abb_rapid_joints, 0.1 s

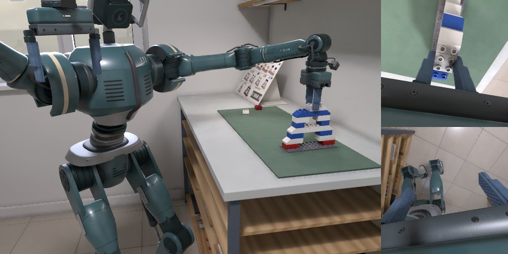R joints -7 129 42 111 -42 100 -137, 314 -273 1194, 0 0 -100, 0 -100 0, 110. L joints 96 58 -83 64 -92 102 60, 523 472 1003, -1 0 -100, 82 -58 -1, 31. Torso joints 358. Base. Camera 921 -542 1266, -67 68 -31, 72 69 -4
T_ROB_R: MoveAbsJ [-7.1,129.0,41.9,110.6,-41.8,100.0,-137.3], vmax, fine, tool0;
T_ROB_R: g_MoveTo 110.0;
T_ROB_L: MoveAbsJ [95.5,58.1,-83.4,63.9,-92.3,101.8,60.4], vmax, fine, tool0;
T_ROB_L: g_MoveTo 30.7;
Set_torso [357.5];
Set_base [0.0,0.0,0.0];

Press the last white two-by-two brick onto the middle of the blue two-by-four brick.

T_ROB_L: MoveAbsJ [95.5,58.1,-83.6,64.3,-92.6,101.8,60.7], vmax, fine, tool0;
T_ROB_L: g_MoveTo 43.5;
Set_base [-0.1,0.1,0.0];
